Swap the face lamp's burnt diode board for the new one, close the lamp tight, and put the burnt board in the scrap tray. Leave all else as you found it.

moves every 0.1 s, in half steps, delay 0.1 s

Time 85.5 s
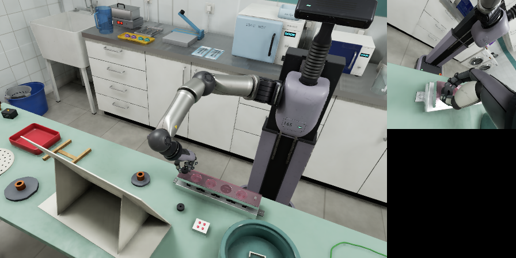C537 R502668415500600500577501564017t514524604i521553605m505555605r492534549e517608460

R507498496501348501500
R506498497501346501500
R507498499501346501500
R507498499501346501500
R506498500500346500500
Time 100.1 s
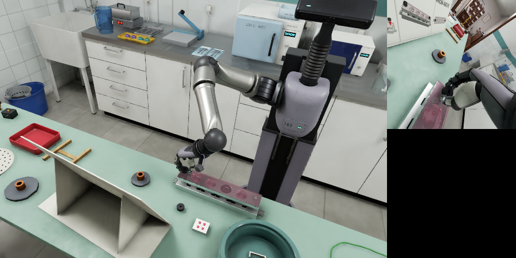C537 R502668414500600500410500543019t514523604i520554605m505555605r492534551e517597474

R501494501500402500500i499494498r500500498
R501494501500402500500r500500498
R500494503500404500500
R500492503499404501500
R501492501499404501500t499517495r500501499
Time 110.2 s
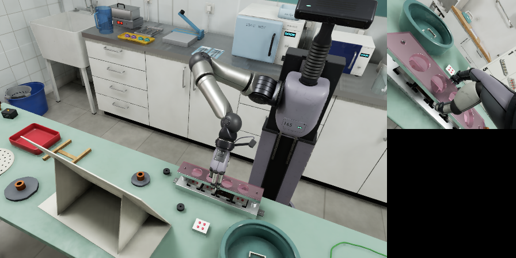C537 R531665401500600500459500409049t513506605i520568606m505568605r492534550e514600490

hold
hold
Rr500501499
hold
hold
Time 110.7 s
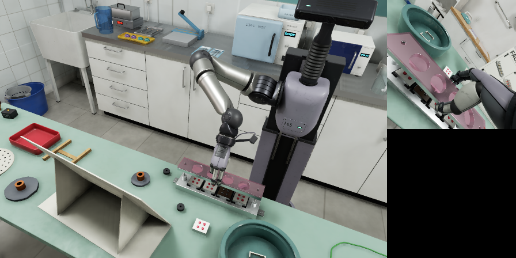C537 R531662401500600500459500409049t513506605i520568606m505568605r492535548e514599491

R520496495499498501500t500518498r500501499
R542496486499496501500
R570496476500494500500
R592498469500492500500
R606498464500490500500
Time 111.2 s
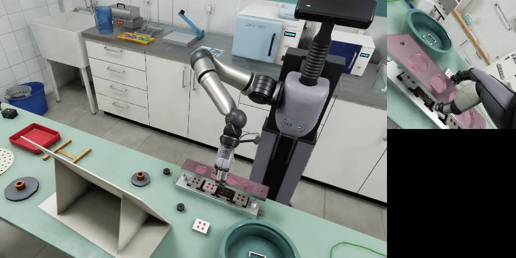C537 R538662399500600500461500408049t512506605i520568606m505568605r492536547e516595484

R612498464500490500500
R616498463500490500500e541468410
R616498463499490499500
R616498463499488499500
R615498462499488499500
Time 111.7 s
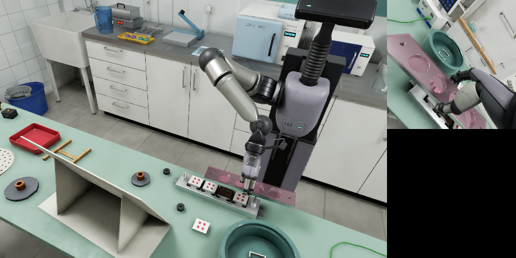C537 R559662391500600500467500406049t512506605i520568606m505568605r492536547e524588466

R615498462500490500500
R616498463500490500500
R616498463500490500500
R616496463500490500500
R616498463500490500500
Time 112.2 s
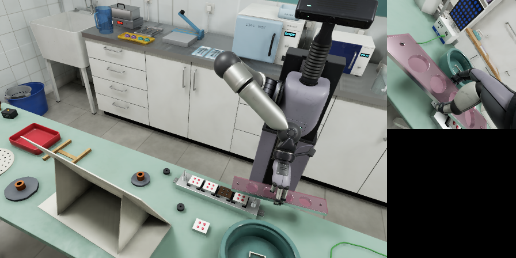C537 R581662383499600500474500403049t512506605i520568606m505568605r492536547e538585450

R616498463499490499500
R616498463499488499500
R610502466499488499500
R590522471e563526447
R566548480500494500500
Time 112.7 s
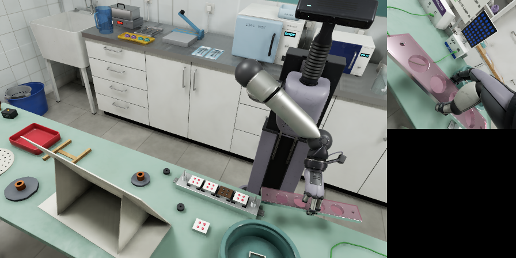C537 R604662375500600500481500402049t512506605i520568606m505568605r492536547e553586437

R539568489
R517580495
R506582500
R501578501
R501560501
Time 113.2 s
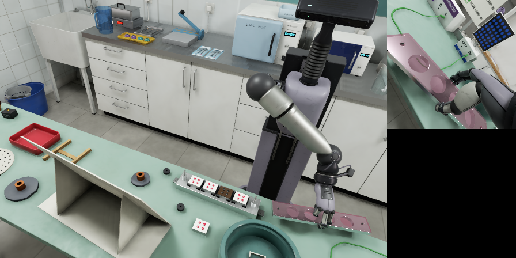C537 R610677373500600500483500401049t512506605i520568606m505568605r492536547e559594430

R501542501
R501526501
R501518501
hold
hold
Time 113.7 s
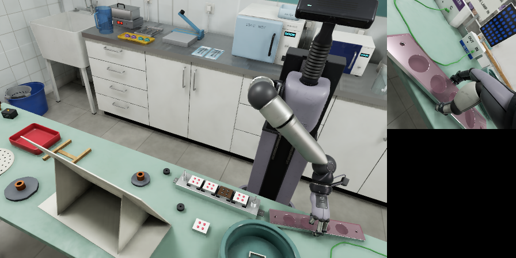C537 R610685373500600500483500401049t512506605i520568606m505568605r492536547e560598428

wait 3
R500500503
R498500504
Rt502518499
hold
hold
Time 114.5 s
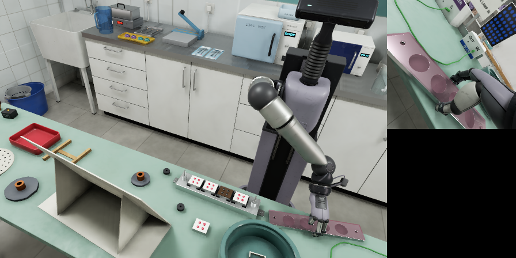C537 R610685373500600500483500401049t513506605i520568606m505568605r492536547e560598428

hold
Rt500509499i500496499m500496499
Rt499500500i500499500m500499500
R501498501t500498500i500501500m500501500
R501492501t500497500i500503500m500503500
R501470501t500497500i500504500m500504500
R497440503t500495500i500508500m500508500r500499502
R491408505496502501500t500498500r500499504
R481388509491504503500i500504500r500498505
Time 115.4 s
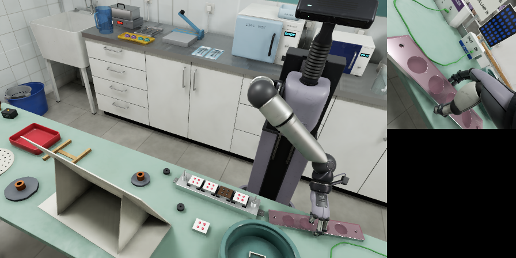C537 R610680373500600500483500401062t513500605i520575606m505575605r492535548e558594430

R457388518487508504500r500499505
R433402527484510504500t500501500r500499504e442444567
R405434536483512505500r500500503e427458571
R387464543483512505500e418474573
R375486545481512506500e414486575
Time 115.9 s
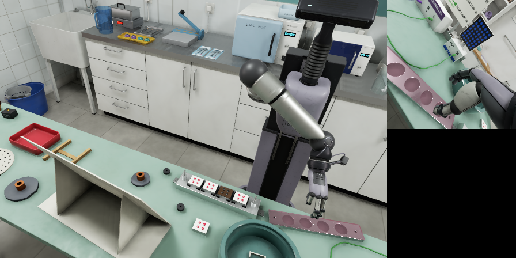C537 R598661377497599490478490403064t513501605i520577606m505577605r492534555e547583443

R371496546481512506500e414498578
R371500546481512506500e414506583
R372500548481512506500e415514587
R372500548483512505500e416522595
R372500548481514506500e417532602
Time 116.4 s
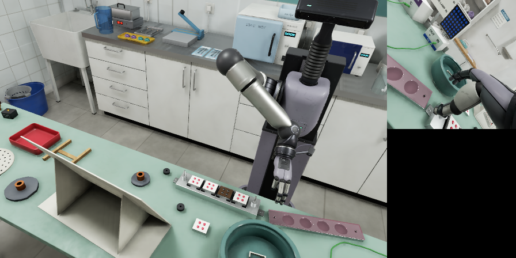C537 R572660386492597478471476407063t513501605i520577606m505578605r492534555e530584460

R372500548481514506500
R374500546481514506500
R384500543483512505500
R398502537486510505500
R424502530490508504500
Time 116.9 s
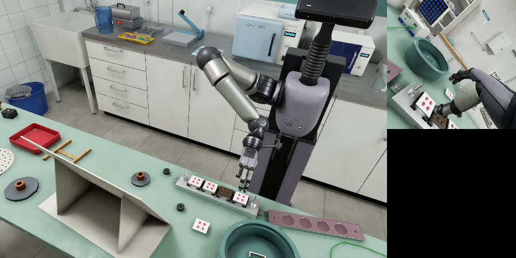C537 R547660395486593467464464414063t513501605i520577606m505578605r492534555e517593483

R447500519493506504500
R471500510e484526539
hold
hold
hold
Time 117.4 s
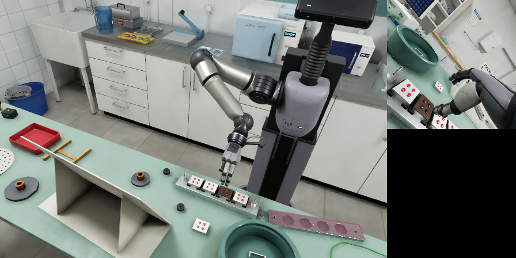C537 R538660399483592463462460417063t513501605i520577606m505578605r492534555e514599491

hold
hold
hold
hold
R504498499
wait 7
R500510497510500496500t500502500m500499500
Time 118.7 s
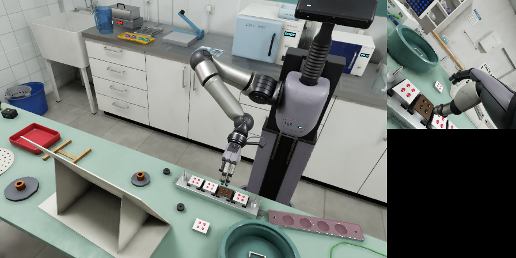C537 R538660399483592463462460417063t513501605i520577606m505578605r492534555e514598491

R499524496522498491500t500507500i500497500m500496499r500500499
R499540493537498484500t500502500i500499500m500499500r500500501
R500552492546498479500t500508500i500496500m500496500r500500499
R500558492549500479500t500499500i500499500m500499501r500500501
R502562493546500479500i500499500m500499500
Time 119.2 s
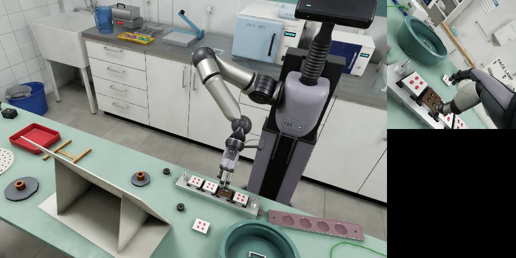C537 R538668398493599485460484410054t513507605i520574605m505574605r492534555e517592484

R500558494533500486500
R502552496e501512460
R501536499e495516480
hold
hold
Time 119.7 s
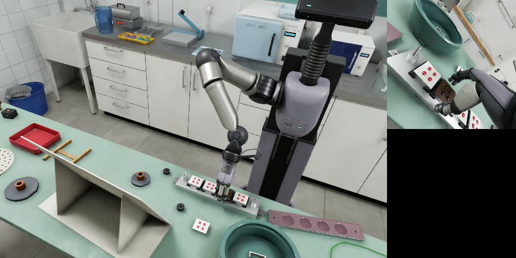C537 R538678398500600500459500409057t513505605i520574606m505574605r492534556e519592476

R503500500500500500500
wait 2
Rt500508500i500492500m500492500
R503498500500502500500t500511500i500489500m500488500
R503498500500500500500t500511500i500489500m500488500
Rt500510500i500489500m500489500
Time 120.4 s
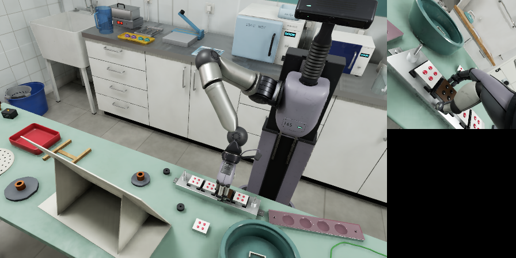C537 R538678398500600500459500409041t513512605i520566606m505565605r492534556e519592476

Rt500498500i500494500m500499500
R501498501t500503499i500498499m500498499r500500499
R501488501t501511498i500497499m500496498r500500498
R503474500t501518497i499494499m500493498r500500497
R503448500t501518497i499492499
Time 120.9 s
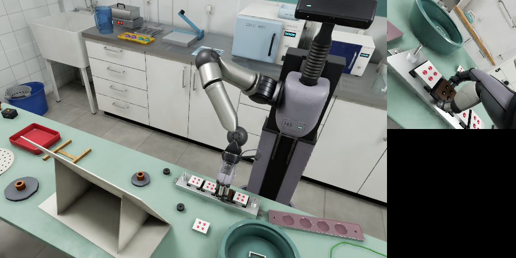C537 R538677398500600500459500409036t513513604i520562605m505562605r492534555e519591476

R499426501t501518496i499490498m499490497r500500498
R476410509497506503500r500500498
R447410522497514506500r500500498e503480577
R414430534494524508500r500500498
R389458543493532510500
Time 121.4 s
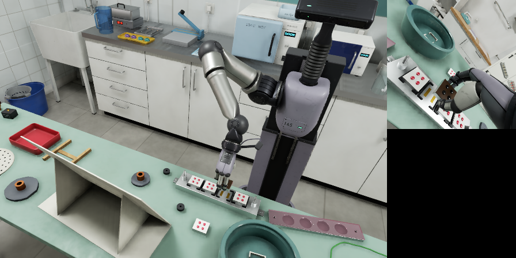C537 R533663400499600498456498410035t513514604i520561605m505561605r492534551e521586487

R375480548491536511500r500500498
R372492548491536511500
R380494544492534512500e484540562
R394496539494530511500r500501498e481550556
R400494536494528511500e465606560
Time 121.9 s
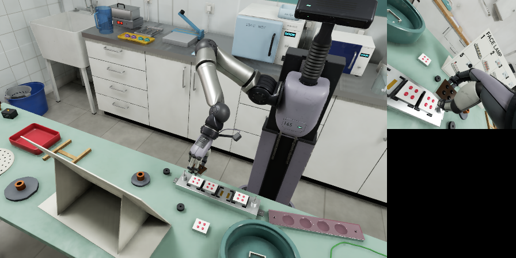C537 R509659409491599494437489423035t513514604i520561605m505561605r492534549e517593502

R394494539493530510500e460664562
R382496544491532511500e468690560
R371498549491536511500r500501499
R367498550492538512500e498622530
R367496550491538514500
